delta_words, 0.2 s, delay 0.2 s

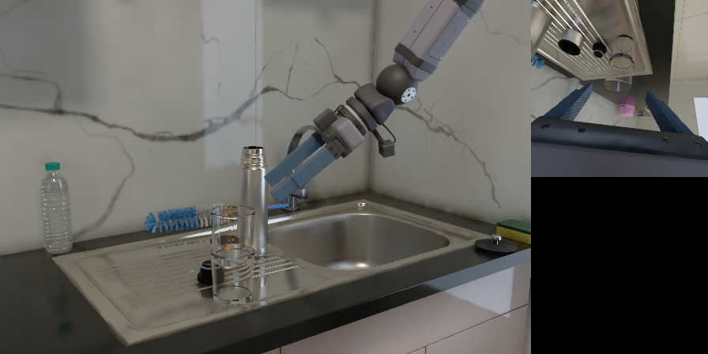R 19 219 969, -77 64 -6, 9 1 -100, 112. Camera 1286, 0 21 98, 100 0 0

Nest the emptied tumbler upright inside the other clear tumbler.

R right 6 up 7 away 1 tipaway 0
